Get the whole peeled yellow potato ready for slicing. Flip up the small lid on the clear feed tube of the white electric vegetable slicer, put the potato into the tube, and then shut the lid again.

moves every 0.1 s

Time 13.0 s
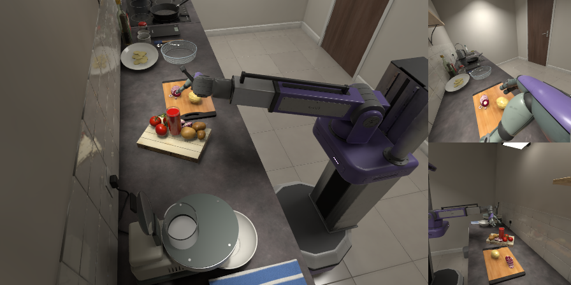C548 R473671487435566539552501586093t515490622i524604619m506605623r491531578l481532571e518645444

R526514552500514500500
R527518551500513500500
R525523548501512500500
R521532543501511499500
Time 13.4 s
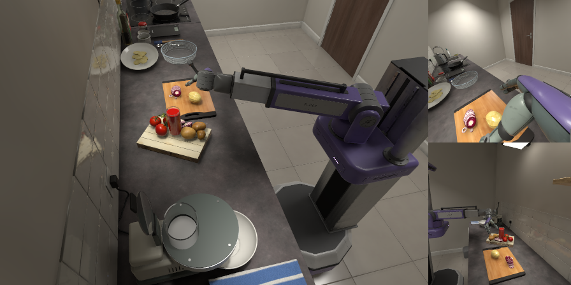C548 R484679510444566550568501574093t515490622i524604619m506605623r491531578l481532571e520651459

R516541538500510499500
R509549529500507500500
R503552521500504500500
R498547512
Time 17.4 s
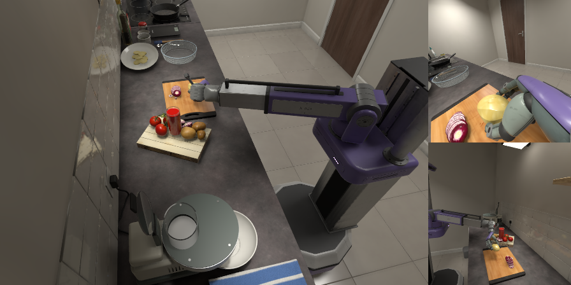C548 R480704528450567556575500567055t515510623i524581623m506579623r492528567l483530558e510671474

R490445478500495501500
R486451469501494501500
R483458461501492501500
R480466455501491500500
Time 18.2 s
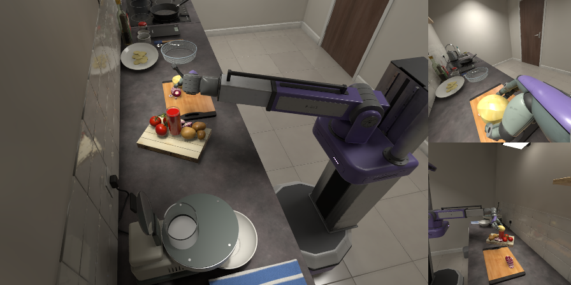C548 R466675496439566544558500581055t515510623i524581623m506579623r492528565l483531557e507647449

R486481445500489501500
R488481445500489500500
R490482445500489500500
R491482444500489500500
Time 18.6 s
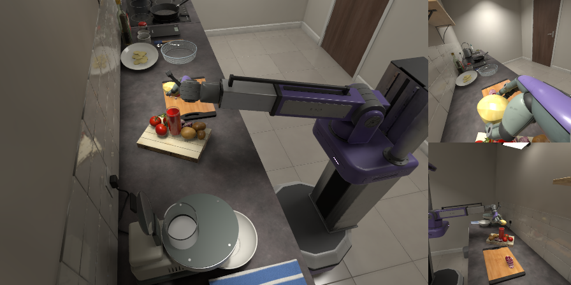C548 R460668474434566535546500589055t515510623i524581623m506579623r492528565l483531557e508642433

R493481444500489501500
R495481444500489501500
R497481444500489501500
R498482444499489500500
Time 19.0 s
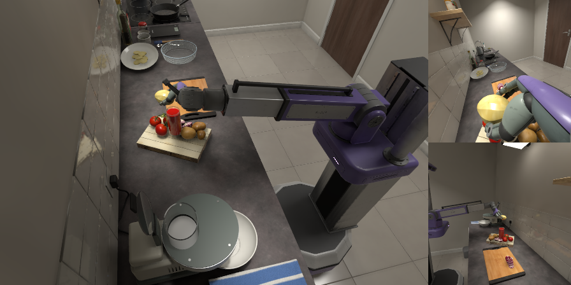C548 R457661451429566525533500595055t515510623i524581623m506579623r492528565l483531557e510636416

R500482444499489500500
R501481443500489500500
R504481444500489500500
R505481444500489500500
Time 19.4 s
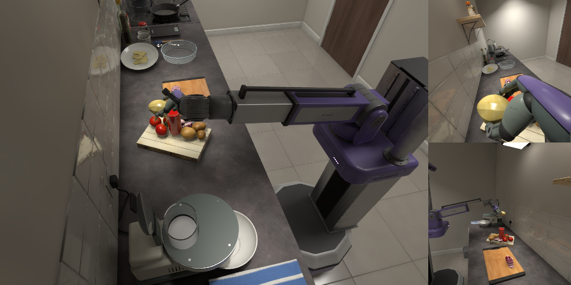C548 R457655428426566514519500598055t515510623i524581623m506579623r492528565l483531557e514630401

R508481444499489500500
R510482444499489500500
R512484445499489499500
R513485446499489497500
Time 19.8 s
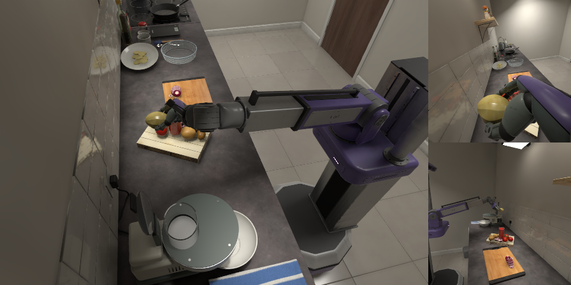C548 R460648405426567503504500600055t515510623i524581623m506579623r492528565l483531557e520624386

R515486446499489494500t502516498r500501498
R516488445499488492500
R518490445499488490500
R519492445499488487500
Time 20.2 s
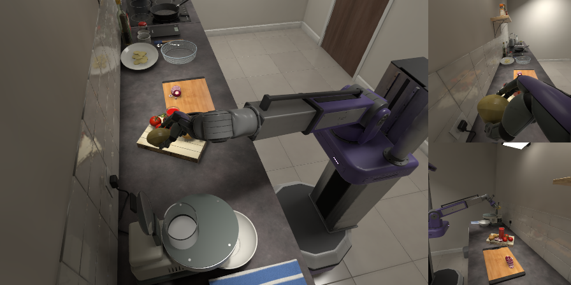C548 R466644382433574491489501599055t516510623i524581623m506579623r492529564l483531557e526617372

R519495446499487485500
R518496447498487483500
R518498448498488483500
R518498449498488482500
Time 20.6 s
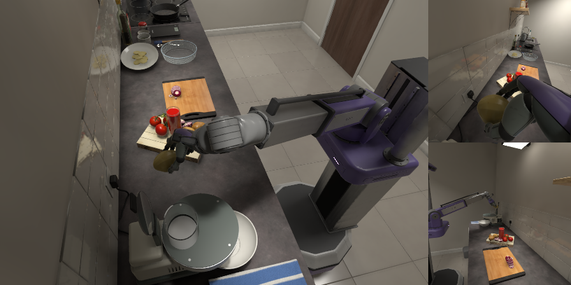C548 R473643360453586481474507596055t516510623i524581623m506579623r492529564l483531557e527609358

R519499449499488482500
R518498449499488482500
R516502451499488482500t500516497m500490498
R512508456498488483500
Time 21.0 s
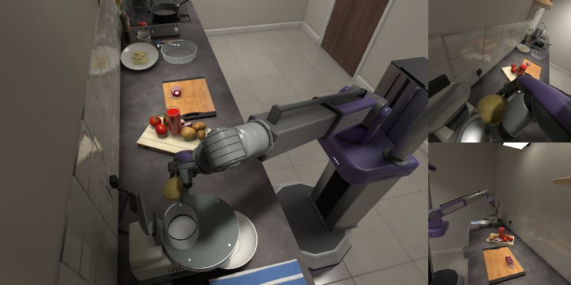C548 R481644339478594474462516591055t516510623i524581623m506579623r492529564l483531557e524602343

R506516466498490485500
R499521480499493488500
R495519492499495493500
R496511499
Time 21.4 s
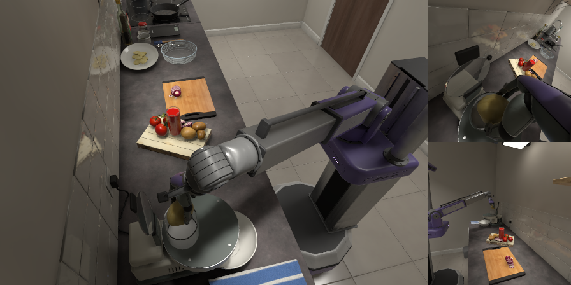C548 R482652329497596472455524586054t516511623i524581623m506579623r492529564l483531557e518605336

R499502502499499499500
hold
R501498502
hold
Rt499515498
hold
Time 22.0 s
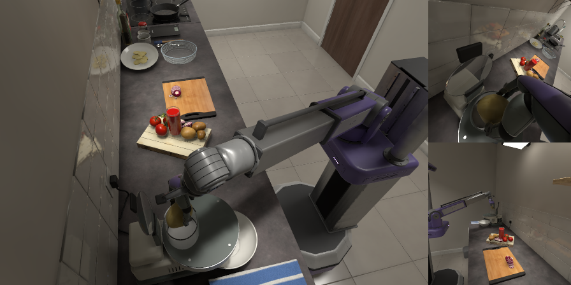C548 R482653329498596471455525586055t516511623i524581623m506579623r492529564l483531557e517606337

hold
R501498502
R501497503
hold
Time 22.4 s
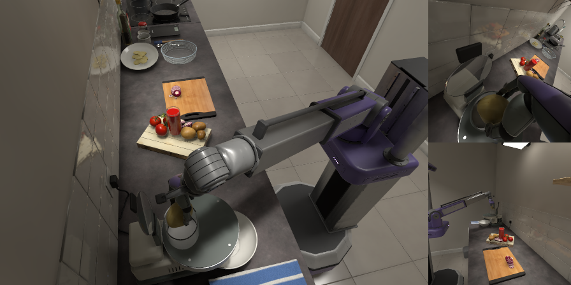C548 R482653329498596471455525586055t516510623i524581623m506579623r492529564l483531557e517606337

hold
hold
R500507501501499498500
R500515500502498495500
R499521500503497493500
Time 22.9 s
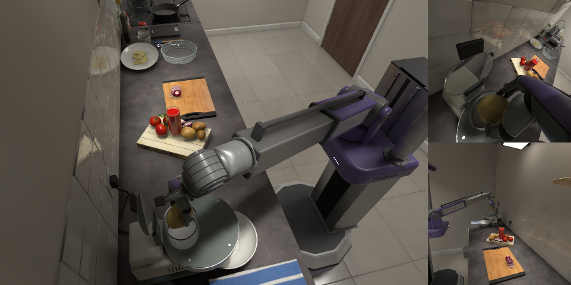C548 R481656329501596472454525585055t516510623i524581623m506579623r492529564l483531557e516608336

R499522500503497493500
R499520501502498494500
R500516501501499496500
R500514502
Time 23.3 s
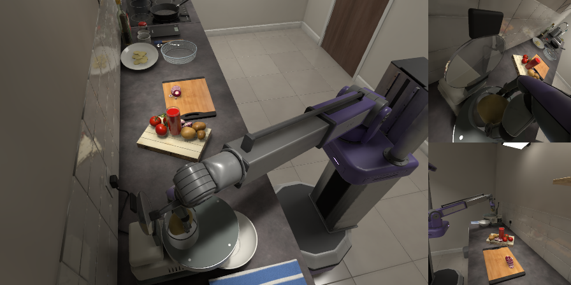C548 R481663329509596475454526585055t516510623i524581623m506579623r492529564l483531557e511615335

R500511502
R500506502
hold
hold
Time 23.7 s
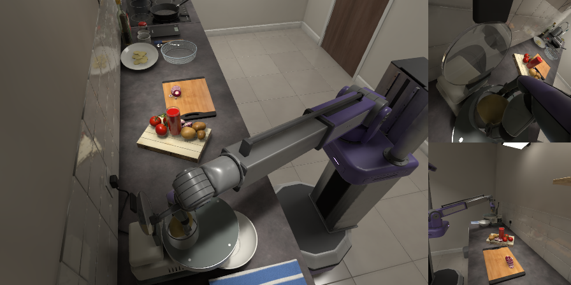C548 R481668329510596475454526585055t516510623i524581623m506579623r492529564l483531557e511618335

hold
Rt500508499i500496500m500495499r500500499
Rt501500500i500501500m501500500r500500501l501500500
Rt500499500m500501500r499500500l499500500
Rr500500499l499500500
Rt499499500i500501500m499501500r500500499l500500501
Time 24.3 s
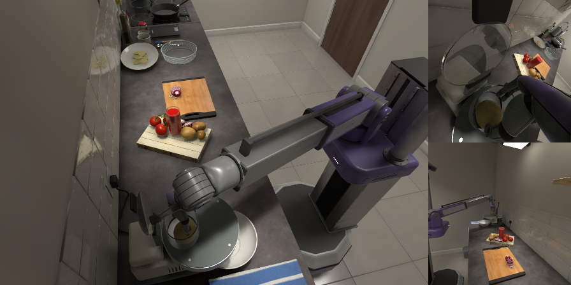C548 R481667329510596475454526585057t516509623i524582623m506580623r492529564l482531556e511618335

Ri500504500m500505500r500501504l500500502
Rr499501506l501500506
Rt500501500i500502500l500501510
R502495502500500501500t500501499r500501504l500500505
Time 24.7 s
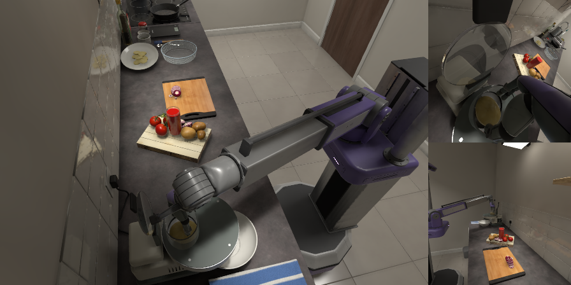C548 R481667329510596475454526585061t516509623i524586623m506585623r491530571l482531563e511618335

R503488502500500502500i500499500r500501503l500500503
R504481502499500504500r500501503l500501502
R504477502499500505500
R504481502499500504500r500501503l500501502
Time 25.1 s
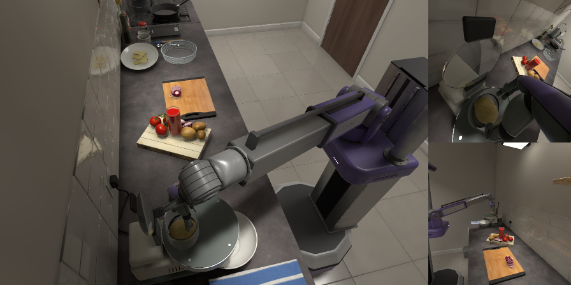C548 R482661329505597475453524585060t516510622i524585623m506585623r492531574l482532566e514613336

Rl500501502
R501496501500500501500r500500503l500500505
hold
hold
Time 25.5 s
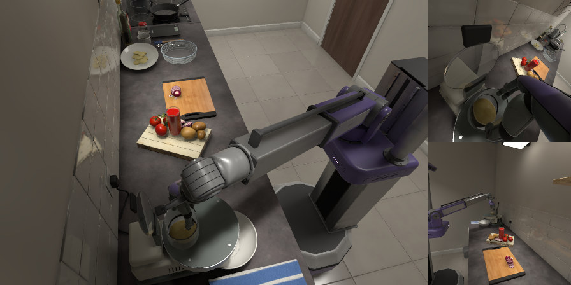C548 R482659329504597475452524585060t516510622i524585623m506585623r492531577l482532570e515611336

R499494501501496502500
R498488500502491505500
R497483499504487508500
R497480498505485509500
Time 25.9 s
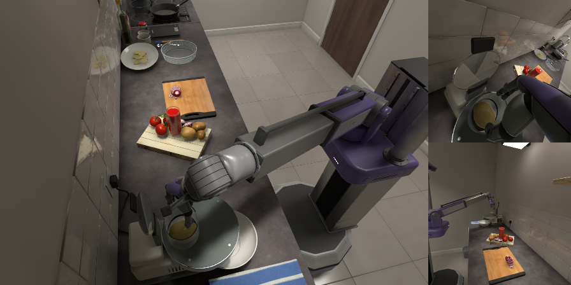C548 R481655328500598479441517579060t516510622i524585623m506585623r492531578l482532570e518609335

R496479498506484509500
R495478498505483510500
R495478498505483510500
R496478498505483510500
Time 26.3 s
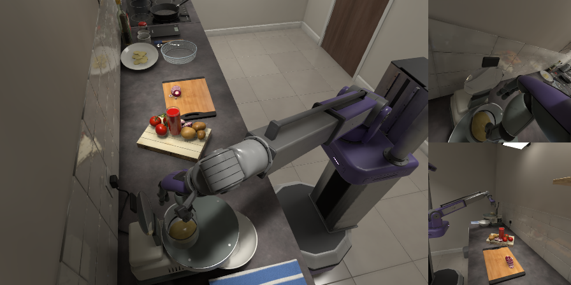C548 R478647327492599486423503564060t516510622i524585623m506585623r492531578l482532570e523606336

R496479498506483510500
R496479498505483510500
R496478499505483510500
R496478499505484510500
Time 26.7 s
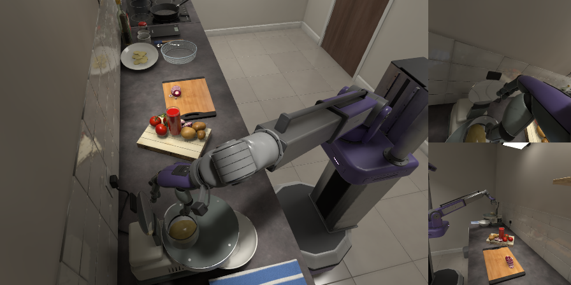C548 R476640326483598490412490546060t516510622i524585623m506585623r492531578l482532570e528603338

R496478499505484510500
R495479498505483510500
R494481499505483510500
R493482499505483510500
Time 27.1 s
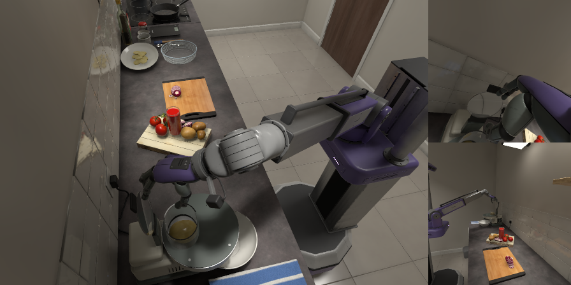C548 R473631325471595492406473521060t516510622i524585623m506585623r492531578l482532570e531601342

R491485500506483510500
R487489500505483510500
R482496500505483510500
R478502500505483510500
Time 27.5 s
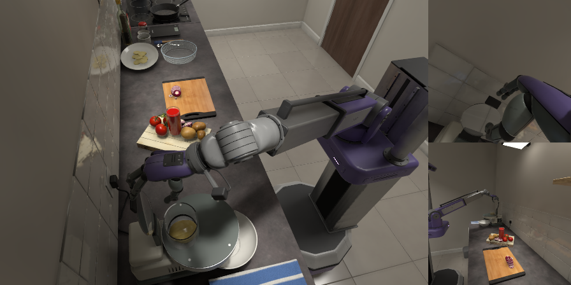C548 R466628324461592492408460496060t516510622i524585623m506585623r492531578l482532570e530602348

R477510500504485509500
R479517500503488508500
R487521501502492505500
R496521502
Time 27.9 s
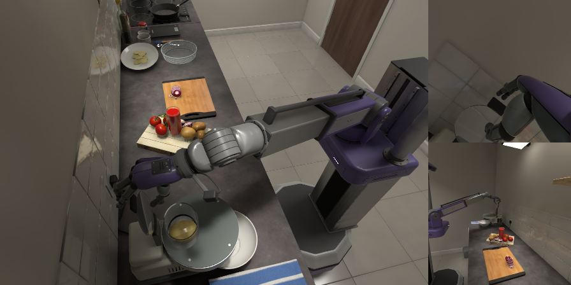C548 R459635324454588490414453481060t516510622i524585623m506585623r492531578l482532570e525610352

R501514502
hold
hold
hold
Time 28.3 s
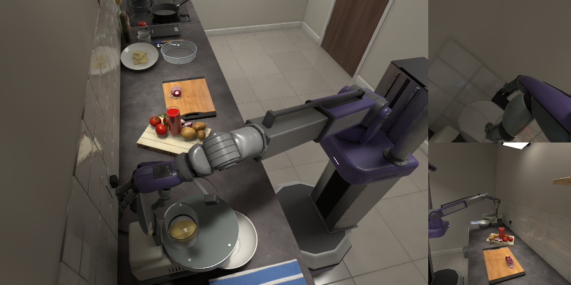C548 R459637324454588490414453481060t516510622i524585623m506585623r492531578l482532570e525614353

R511496504499500502500t499501500i500501500m500498500
R523493507499500505500t499504500i500497500m500495500
R536494510498500508500i500494500m500495500
R542499511498500510500t500504500i500491500m500495500
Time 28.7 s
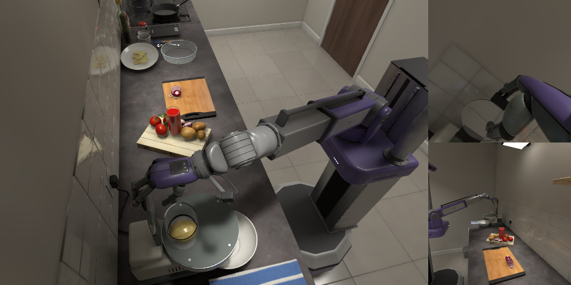C548 R469636326447584488418446482053t515513622i524581623m506581623r492531578l482532570e533615356

R546509512497500511500m500495500
R548519512497500512500t500502500i500499500
R544531511497500513500t500502500i500499500
R537539510497500514500i500497500m500498500
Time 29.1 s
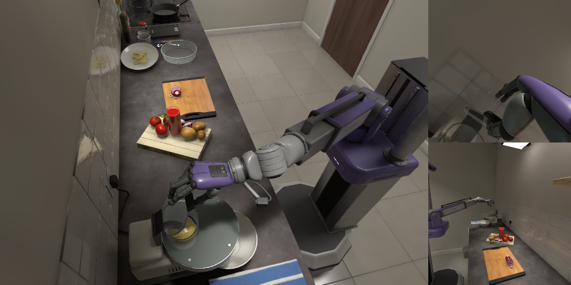C548 R485644330434573485428432484047t515515622i524577623m506577623r492531578l482532570e553629362

R529545508497500512500t501507499i499491499m500495499r500499498l501500498
R521544505498500510500t501512498i499488499m500492498r500499496l502499496
R512538503499500506500t500503500i500502500m500501500r499500500l500501501
R505529502l500501502
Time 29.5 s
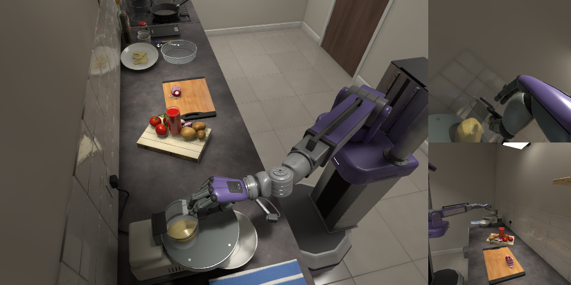C548 R492660331425564484437423486035t515522621i523571623m506573622r491531576l482532569e564650365

R501521502499500500500r500501502
R501517502t499498501
R501510502
hold
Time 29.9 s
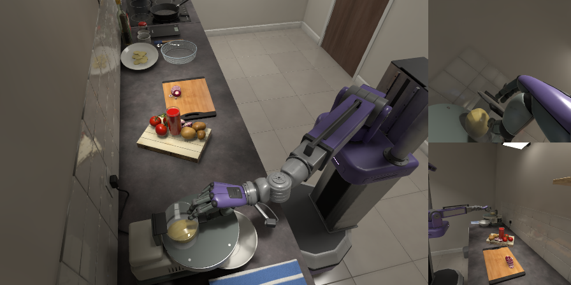C548 R493667331425564483437423486042t515519622i524576623m506576623r492532578l482532570e565656365

R500499501
hold
hold
R513498504t500498500i500502500m500502500
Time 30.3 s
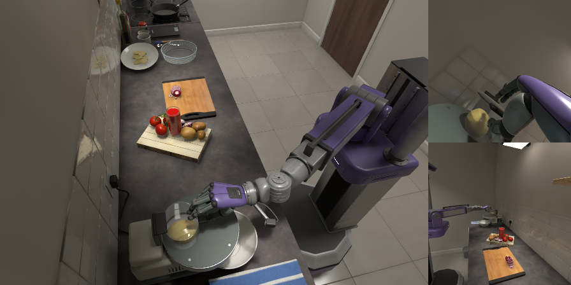C548 R493666331425564483437424486042t515519623i524576623m506576623r492532578l482532570e564656365

R526496507t500495500i500506500m500506500
R533485509t500492500i500509500m500509500
R530472509t501489500i500511500m500511500
R524463507t501488499i500511499m500511500
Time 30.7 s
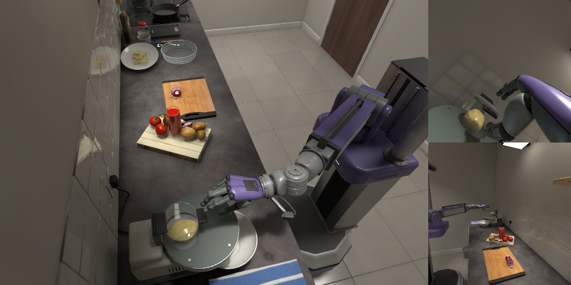C548 R504659334425564483437424486062t515510623i524586623m506586623r492532578l482532570e574652368

R519460505t500488500i500511499m500511500
R513465504t500489500i500510498m500511500
R509473504t500489500i500510498m500511500
R505484503t500489499i500509497m500510499
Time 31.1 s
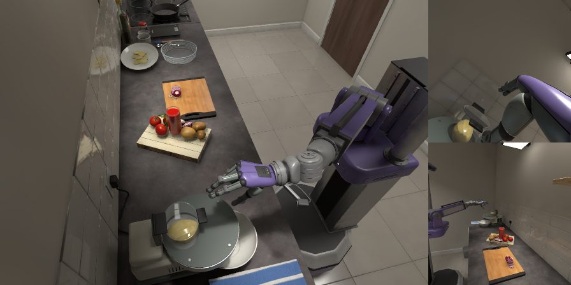C548 R510647335426565483437424486089t515496622i524599621m506600623r492532578l482532570e579642370

Rm500507500
R501499501
Rt500499500
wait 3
R499500501
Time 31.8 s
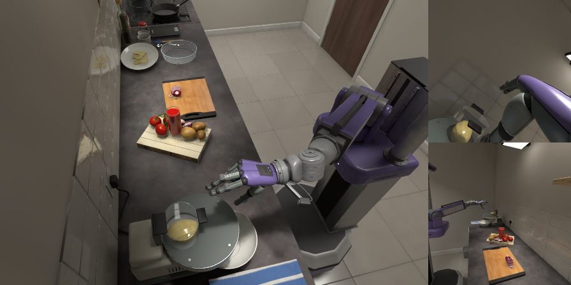C548 R510646335425564483437424486093t515490622i524603619m507605623r492532578l482532570e580641370

hold
hold
hold
hold
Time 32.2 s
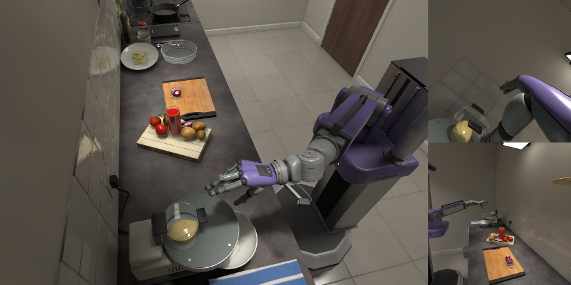C548 R510647335425564483437424486093t515490622i524603619m507605623r492532578l482532570e580641370

hold
hold
hold
hold
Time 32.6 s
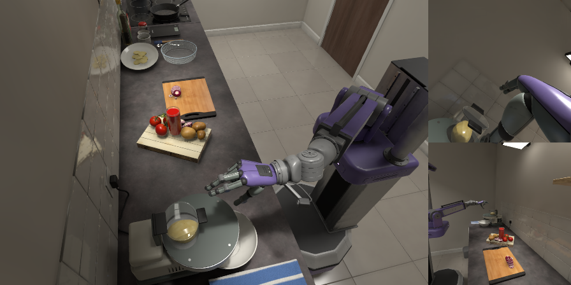C548 R510647335425564483437424486093t515490622i524603619m507605623r492532578l482532570e580641370

hold
hold
hold
hold
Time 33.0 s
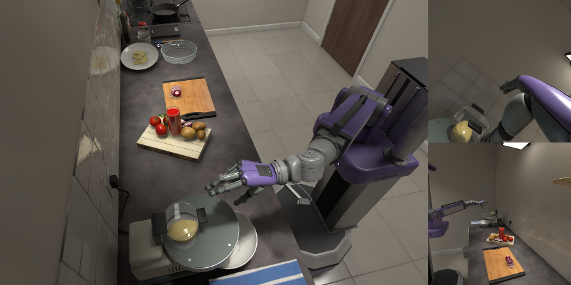C548 R510647335425564483437424486093t515490622i524603619m507605623r492532578l482532570e580641370

done
